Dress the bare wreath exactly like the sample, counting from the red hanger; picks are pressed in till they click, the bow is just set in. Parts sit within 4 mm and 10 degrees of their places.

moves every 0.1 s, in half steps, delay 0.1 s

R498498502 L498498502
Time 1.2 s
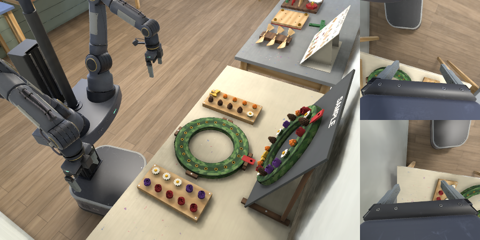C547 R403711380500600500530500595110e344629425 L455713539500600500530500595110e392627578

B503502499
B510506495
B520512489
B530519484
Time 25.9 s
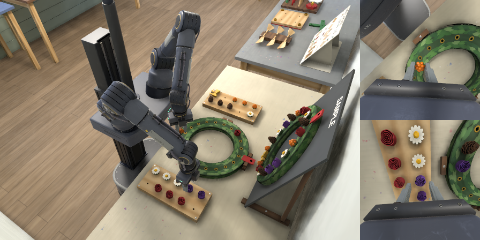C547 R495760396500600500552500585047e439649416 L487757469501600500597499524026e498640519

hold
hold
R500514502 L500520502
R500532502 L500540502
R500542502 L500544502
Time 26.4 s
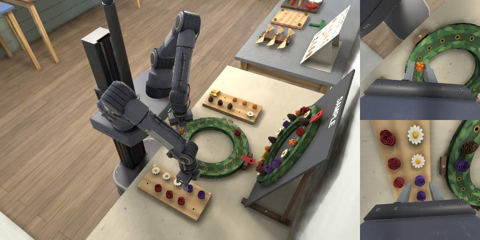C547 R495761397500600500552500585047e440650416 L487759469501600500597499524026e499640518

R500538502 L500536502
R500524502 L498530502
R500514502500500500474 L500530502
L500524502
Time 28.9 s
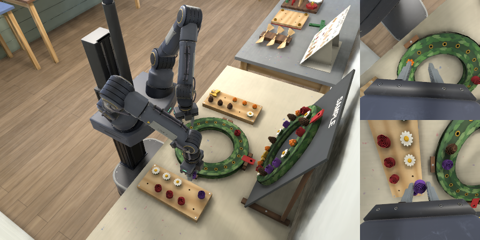C547 R499752403500600500552500585032e438646419 L495755478501600500595499530045e500637527

R524496537 L572500585500470500500
R524498537 L572500585500470500500
R524498537 L572500587500470500500
R524498537 L570500585502470500500
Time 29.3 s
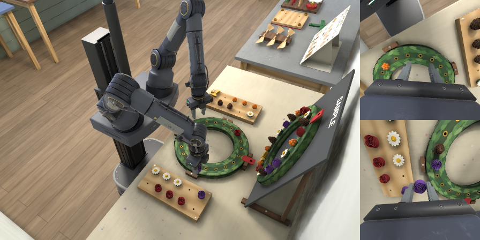C547 R505751411500600500552500585032e442646422 L511755496500600500587500550045e504634542

R524500537 L570498583502470500500
R524502535 L570498583500470500500
R524506535 L572498585500470498500
R522510533 L570500585500470498500
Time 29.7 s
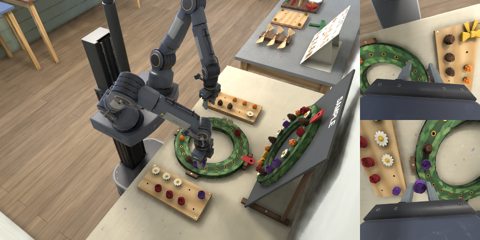C547 R510752418500600500552500585032e447646424 L526755513500600500574501568045e505633554

R519518528 L567508579500470498500
R513522524 L558516570500470500500
R508520513 L541524547502474500500
R501514506 L519524525502482500500
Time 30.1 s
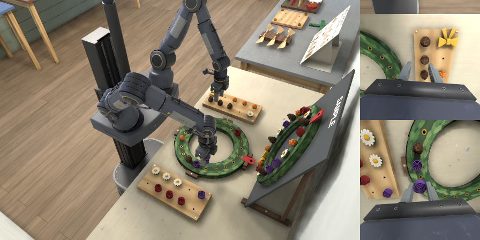C547 R514756423500600500552500585032e452648426 L539757528500600500558500582045e507634561

L505516509500490498500
hold
R498498500
hold
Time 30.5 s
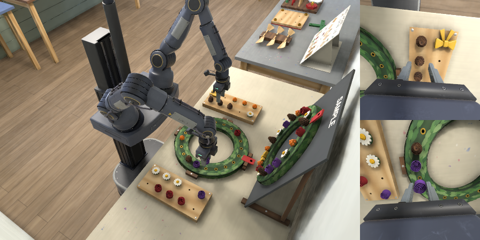C547 R514757424500600500552500585032e453649426 L541760530500600500552500585045e509636561

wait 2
L498498498
R498500498 L499498496
hold
L498500500
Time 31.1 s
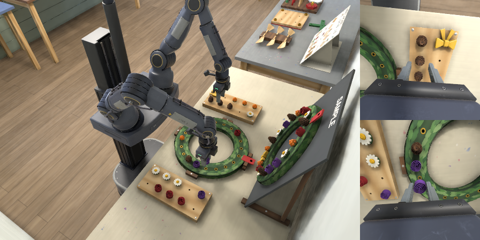C547 R515757423500600500552500585032e453649426 L541760530500600500552500585045e509636560

R498498502
hold
R498510502 L498508500
R498530500 L498524502
R496542500 L500538502
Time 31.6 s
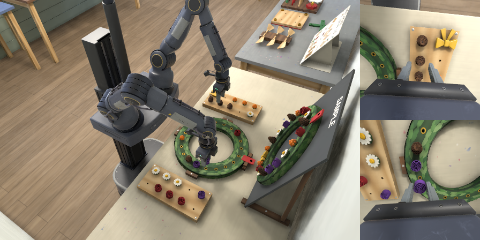C547 R515758423500600500552500585032e454650426 L541761530501600500552500585045e510636560

R498538500 L500540502
R498532502 L498532502
R498530502 L498520502
R496528501 L498510500500500500474
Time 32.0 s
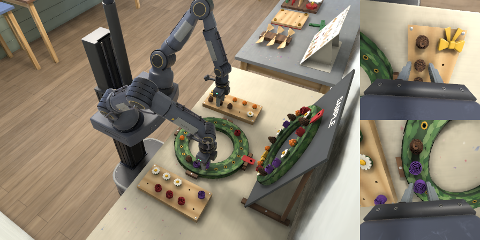C547 R515766423500600500552500585032e457653425 L541768530500600500552500585045e515640556

R498522500
R498516500
R498514500
R498516500
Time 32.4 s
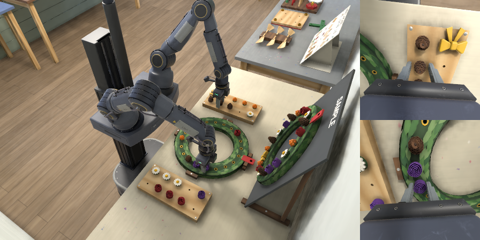C547 R514770423500600500552500585032e459655424 L541770530500600500552500585044e517641555

hold
hold
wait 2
R498508500 L498490500
R498502500500500500514 L498480500e490492517
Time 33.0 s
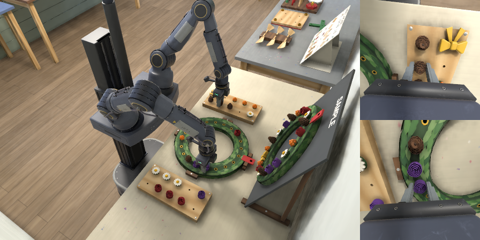C547 R514770423500600500552500585032e459656424 L541770530500600500552500585030e517641555

R498500500 L498466500
R498498500 L498456502
R498496500 L496446501
R498492500 L496444498
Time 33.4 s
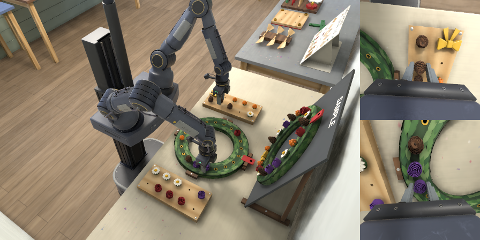C547 R514770423500600500552500585032e459655424 L541764530500600500552500585030e513638559

R498480502 L498446484
R498466502 L502456470
R492442497 L501470458
R481428492 L500482448
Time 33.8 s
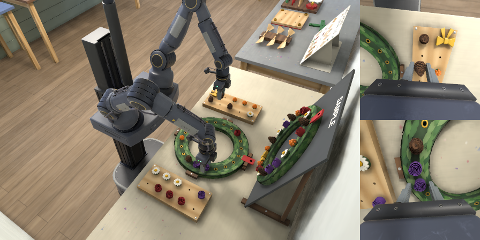C547 R514766423500600500552500585046e458653425 L541753527500600500552500585030e506634562

R449440476500506500500 L501492444
R416468461500512500500e427466485 L501498444
R399488451500518500500 L501500442
R397496451500522500500 L501498442
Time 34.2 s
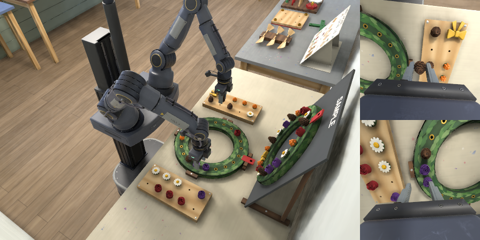C547 R505755419500600500556500583046e446645425 L542751516500600500552500585030e508635557

R399498451500526500500 L501498444
R399498451500526500500 L501500444
R397498451500526500500 L501504444
R397500451500524502500 L503508446
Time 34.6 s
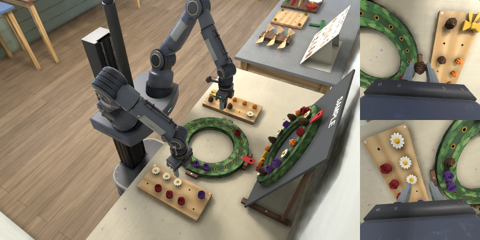C547 R484755409501600500569500572046e431640423 L542751503500600500552500585030e511637549

R407508456500524502500 L502516452
R416516461500524500500 L501524460
R441522473500522500500 L501524476
R467522486500516500500 L501518492
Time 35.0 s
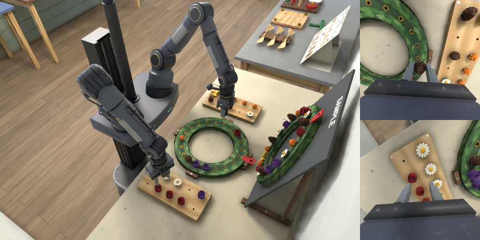C547 R464757399501600500581499559046e420637424 L542755493500600500552500585030e514641541

R488514497500510502500 L500510500
hold
R500500502500500500500
hold
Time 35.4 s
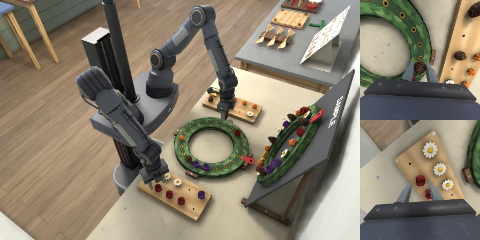C547 R460760397500600500585500552046e420638422 L542757492500600500552500585030e515642539

hold
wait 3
R500498504 L500498504
hold
hold
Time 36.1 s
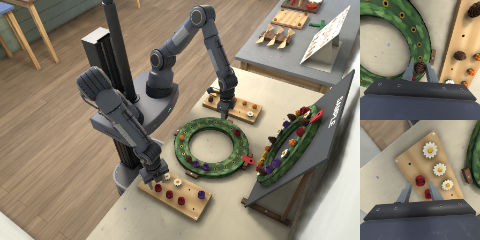C547 R460760398500600500585500552046e420638422 L543757492500600500552500585030e515642539

hold
R500516500 L500522502
R500534500 L500544502
R500542500 L500546504
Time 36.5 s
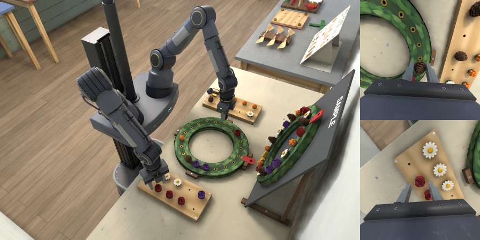C547 R460762398500600500585500552046e421639422 L543760492500600500552500585030e515643538

R500538502 L500536502
R498524502 L498530502
R498514502498500500474 L498530502
L498524502
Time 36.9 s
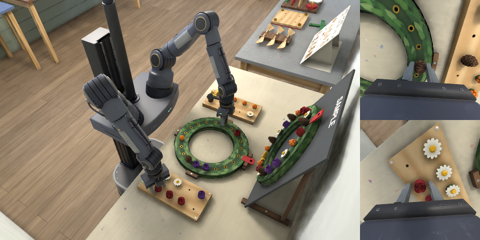C547 R460769397500600500585500552046e426643418 L543768492500600500552500585030e519647534

L500518502
L500512502
L500516502
hold
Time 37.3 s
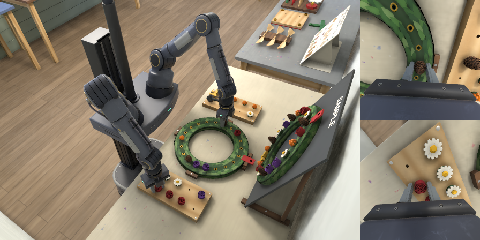C547 R460770397500600500585500552033e426643417 L543770492501600500552500585030e520649533

hold
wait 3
R500486502 L500506502
R500470502 L500502502500500500515
R498446504 L500500502
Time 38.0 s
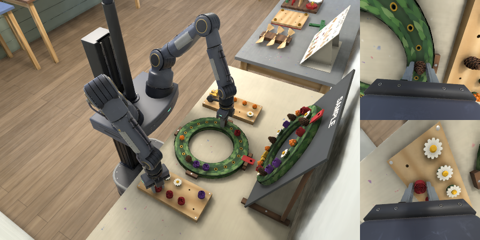C547 R460769397500600500585500552032e426643418 L543771492500600500552500585030e520649533

R499430506 L500498502
R509428525 L500496502
R518436549 L500492502
R525460572 L500480502
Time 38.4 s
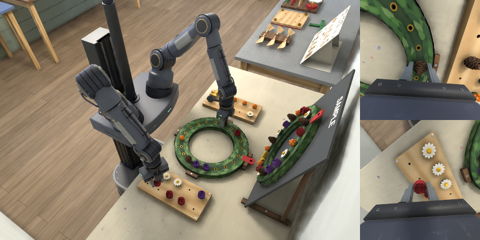C547 R461757399501600499585500552032e419636425 L543771492500600500552500585041e520649533

R532482583 L498464502
R535496589 L501440506
R537500591 L506424517500500500496
R535500591 L520438551
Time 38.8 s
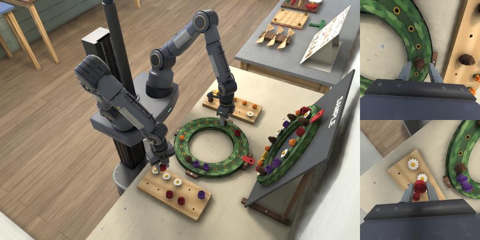C547 R468751415500600499585500552032e419633431 L543764492500600500552500585045e517645536

R535498589e527500509 L534466585
R535498589e531500510 L544488604
R535500589 L545494608
R535500589 L545500608
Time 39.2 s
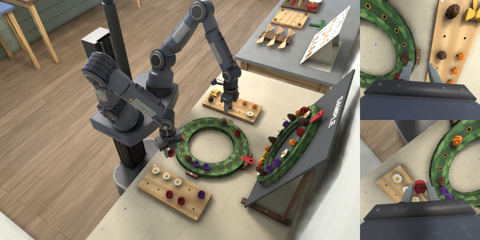C547 R476751433500600499585500552032e425632434 L549755507500600500552500585041e514640549

R534502587 L544500604
R532510581 L540508598
R528520570 L536516587
R516526546 L525524559
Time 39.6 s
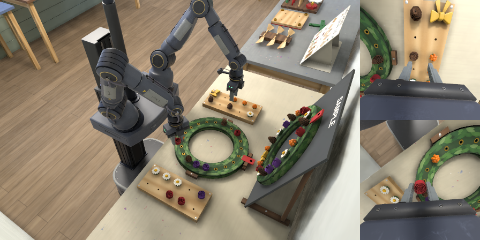C547 R483752451500600499585500552032e435633439 L559755528500600500552500585041e515640561

R507526523 L512524532
R499516506 L501516510
hold
hold
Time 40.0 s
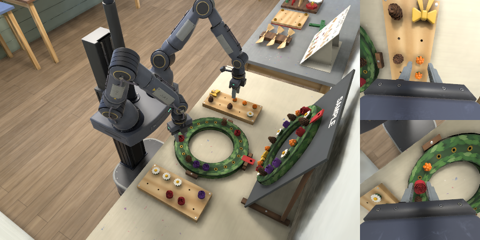C547 R486757457500600500585500552032e443635441 L563760537500600500552500585041e518642563

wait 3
L498498498
R498500498
hold
hold
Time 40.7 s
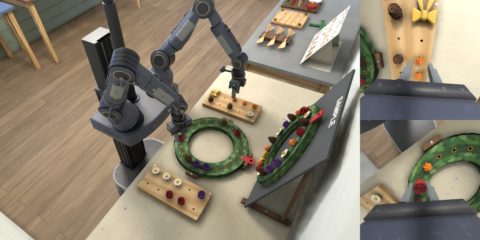C547 R486757457500600500585500552032e443634441 L563760537500600500552500585041e518642563

hold
R498520502 L498516500
R498542502 L498532500
R498546500 L500542500
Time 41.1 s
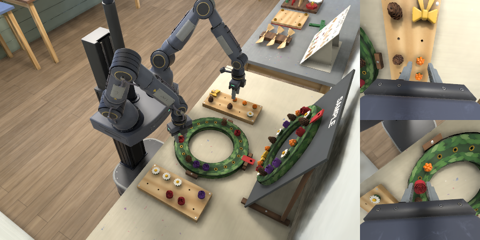C547 R486760457500600500585500552032e444635441 L563762536500600500552500585041e518643563

R498536500 L500538500
R496532500 L498526500
R498530500 L498514502500500500474
R498524500
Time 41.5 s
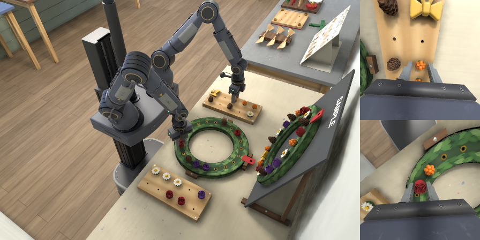C547 R486768457500600500585500552032e453639443 L563769536500600500552500585041e523647561

R498516500
R498512500
R498512500
hold
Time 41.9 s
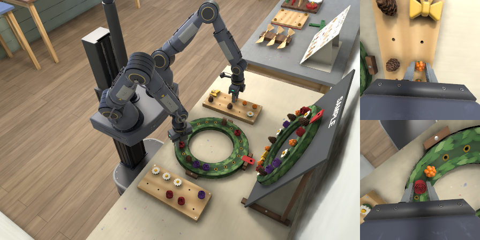C547 R486770457500600500585500552032e456641443 L563770537500600500552500585026e524647561

R498514500
hold
hold
R498506500 L498488500
R498502500502500500514 L496474500
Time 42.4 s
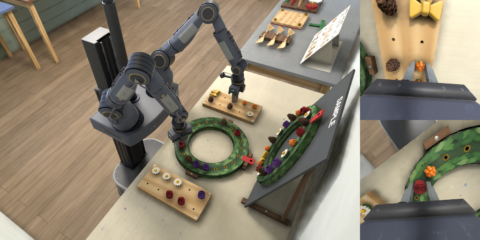C547 R486770457500600499585500553032e456641443 L563770537500600500552500585026e524648561

R498500500 L496452500
R498498500 L496436498
R498496500 L496432485
R498492500 L494436469
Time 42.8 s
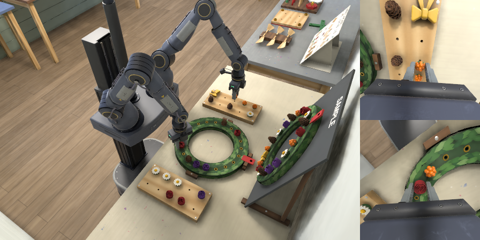C547 R486770457500600500585500553036e455641443 L563761537500600500552500585026e518643563

R498482500 L488454448
R498468500 L484474432
R495442495 L481488421e508502469
R486428486 L482496419e510506465
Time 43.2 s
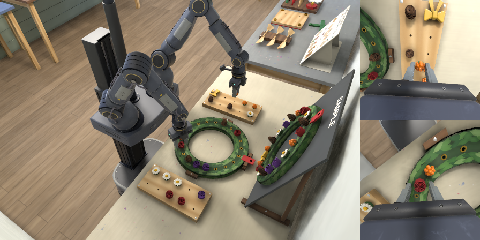C547 R486767457500600500585500553046e452639442 L561752527500600500552500585026e514639560

R465440459500496500503 L480498419e511508459
R444466431500490500500 L482498419e509510457
R432486413500484500500 L482498419
R432496413500480500500 L482500419
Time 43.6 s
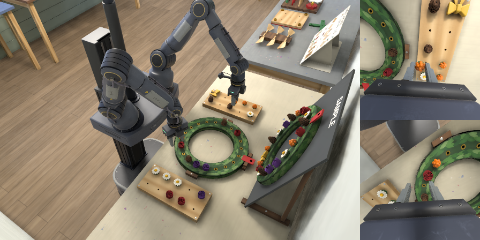C547 R479755449500600500583500555049e435633437 L557751510500600500552500585026e516641552

R430500413500480500500 L482500419
R432502413498480500500 L481502421
R435508420498480500500 L482512429
R444514431498480502500 L487524442
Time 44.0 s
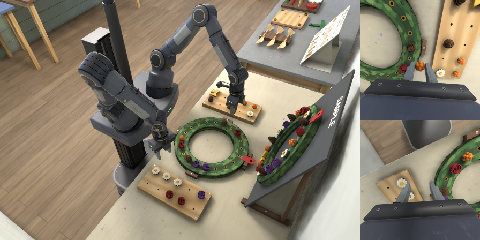C547 R465755431501600501575499567049e420632433 L553751493500600501552500585026e517643542

R461522453500482502500 L492528463
R479524473500486500500 L496524481
R491514493 L499512496
R496504500
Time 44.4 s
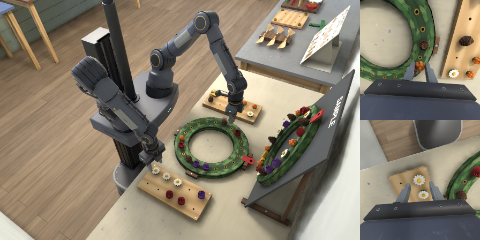C547 R457759420500600501566499575049e417634429 L551756484500600500552500585026e519647534

hold
L500500502
L500500502
hold
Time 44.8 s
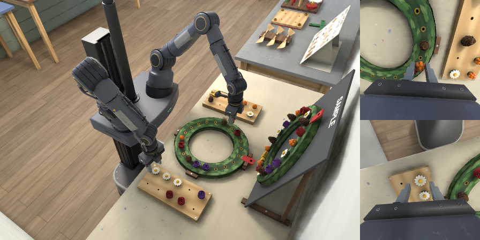C547 R456760420501600501565499576049e417634429 L551757484500600500552500585026e519647534

L500498504
R500498504
hold
hold
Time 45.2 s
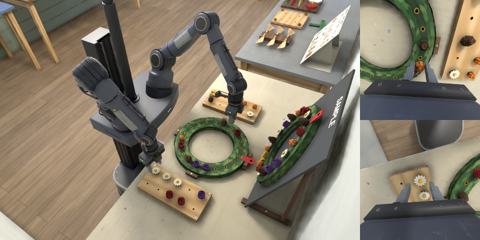C547 R456760420500600500565499576049e417634429 L552757484500600500552500585026e519647534

hold
R500518502 L500520502
R500536502 L500542502
R502544500 L500548502
R500536500 L500534502
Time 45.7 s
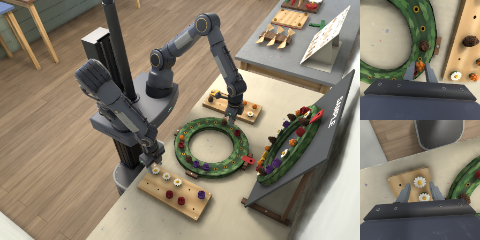C547 R456764420500600501565499576049e421635427 L552762484500600500552500585026e521650533

R498524502 L500530504
R498514502498498500473 L500530502
L498526502
R500500502500500500500 L498518502
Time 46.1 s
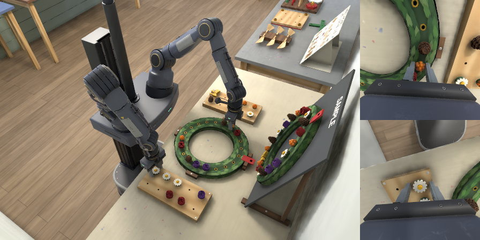C547 R456770420500600500565500576049e427638424 L552769484500600500552500585026e523653530

L498514502
L498518502
hold
hold
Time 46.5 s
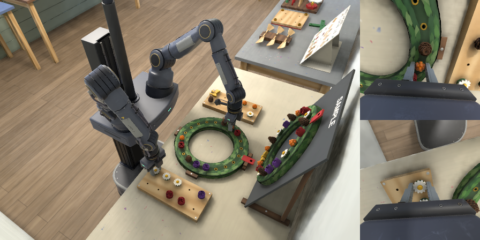C547 R456770420500600500565500576033e427639424 L552770484500600500552500585027e524654529

hold
R500490502 L498508502
R500476502 L498502502500500500514
R498456502 L498500502
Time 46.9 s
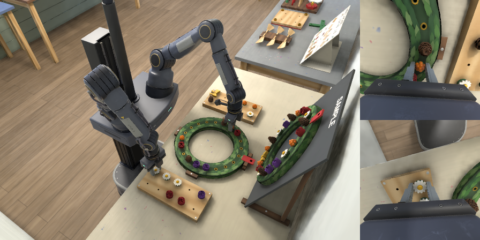C547 R456769420500600500565500576033e426638424 L552771484500600500552500585026e524654529

R498442504
R505434509 L498498502
R516434516 L498494502
R535450528 L500480502
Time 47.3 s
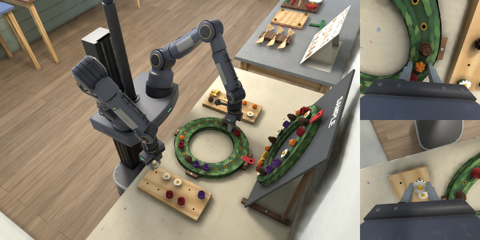C547 R457757421500600500565500576033e416633430 L552771484500600500552500585040e524654529

R547470542 L500464502
R556488549 L503440504
R558496549 L511424511500500500508
R558500549e549510492 L538438533500496500500
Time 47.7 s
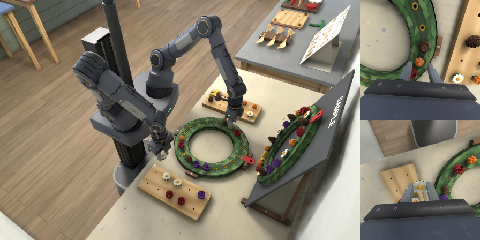C547 R468751429500600500565500576033e417631433 L552762485500600500552500585047e521650532

R558500551e549510494 L566464556500492500500
R560500552 L584486571500490500500
R558502549 L584496571500488500500
R551512545 L577508566500486500500
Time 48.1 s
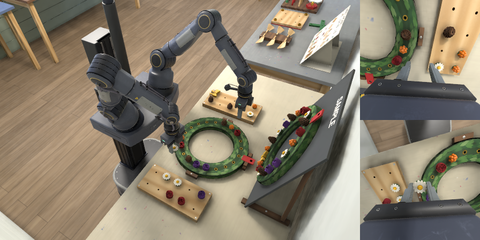C547 R480751439500600500565500576033e428633432 L566755496500600500548500588048e522648540

R542524537 L569516559500486500500
R527526524 L545524540500490500500
R513522512 L525524523500492498500
R501512504 L507516509
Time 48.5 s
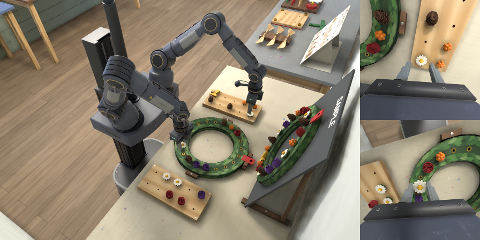C547 R488756446500600500565500576033e439636433 L579759506500600500540500592048e528653545

R498504500 L500504502
L498500500500498500500
L498498500
L498498500500500500500
